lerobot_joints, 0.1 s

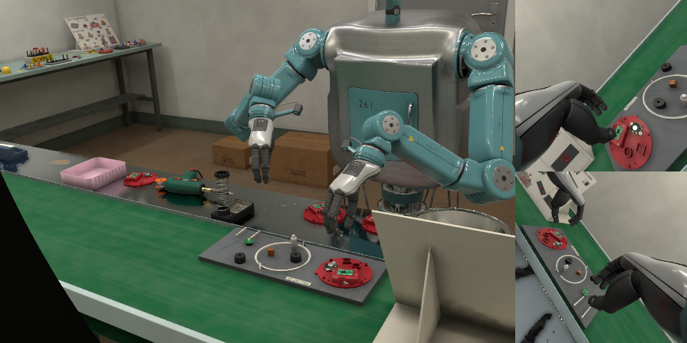R joints 45 35 -35 129 36 -87 28, 492 -132 157, 10 5 -99, 89 45 11, 23, tips 15 28 124, 24 66 125, 7 66 125. L joints 41 18 -36 115 4 -90 38, 556 120 120, 18 0 -98, -98 4 -18, 38, tips 15 -21 124, 24 -73 125, 6 -73 125. Torso joints 229. Base. Camera 1399 626 624, -71 -61 -36, -63 77 -6
{"right_j1.pos": 44.9, "right_j2.pos": 34.5, "right_j3.pos": -35.0, "right_j4.pos": 128.6, "right_j5.pos": 35.7, "right_j6.pos": -87.4, "right_j7.pos": 27.8, "right_grip.pos": 24, "right_thumb_x.pos": 15.4, "right_thumb_y.pos": 27.9, "right_thumb_z.pos": 124.2, "right_index_x.pos": 23.9, "right_index_y.pos": 65.8, "right_index_z.pos": 125.2, "right_middle_x.pos": 6.5, "right_middle_y.pos": 66.1, "right_middle_z.pos": 124.8, "left_j1.pos": 40.9, "left_j2.pos": 17.6, "left_j3.pos": -36.2, "left_j4.pos": 115.5, "left_j5.pos": 4.1, "left_j6.pos": -90.1, "left_j7.pos": 38.1, "left_grip.pos": 39, "left_thumb_x.pos": 15.3, "left_thumb_y.pos": -20.7, "left_thumb_z.pos": 124.3, "left_index_x.pos": 23.9, "left_index_y.pos": -73.1, "left_index_z.pos": 125.5, "left_middle_x.pos": 6.4, "left_middle_y.pos": -73.3, "left_middle_z.pos": 125.3, "t1.pos": 229.4, "forward.pos": 0.0, "left.pos": 0.0, "turn_left.pos": 0.0}

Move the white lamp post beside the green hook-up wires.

{"right_j1.pos": 52.3, "right_j2.pos": 24.5, "right_j3.pos": -41.2, "right_j4.pos": 119.6, "right_j5.pos": 32.8, "right_j6.pos": -91.9, "right_j7.pos": 28.6, "right_grip.pos": 24, "right_thumb_x.pos": 15.4, "right_thumb_y.pos": 28.2, "right_thumb_z.pos": 124.2, "right_index_x.pos": 23.8, "right_index_y.pos": 65.4, "right_index_z.pos": 125.0, "right_middle_x.pos": 6.5, "right_middle_y.pos": 66.1, "right_middle_z.pos": 124.8, "left_j1.pos": 40.8, "left_j2.pos": 17.6, "left_j3.pos": -36.1, "left_j4.pos": 115.5, "left_j5.pos": 4.2, "left_j6.pos": -90.0, "left_j7.pos": 38.1, "left_grip.pos": 39, "left_thumb_x.pos": 15.4, "left_thumb_y.pos": -20.5, "left_thumb_z.pos": 124.3, "left_index_x.pos": 23.8, "left_index_y.pos": -73.2, "left_index_z.pos": 125.5, "left_middle_x.pos": 6.4, "left_middle_y.pos": -73.5, "left_middle_z.pos": 125.3, "t1.pos": 229.4, "forward.pos": 0.0, "left.pos": 0.0, "turn_left.pos": 0.0}
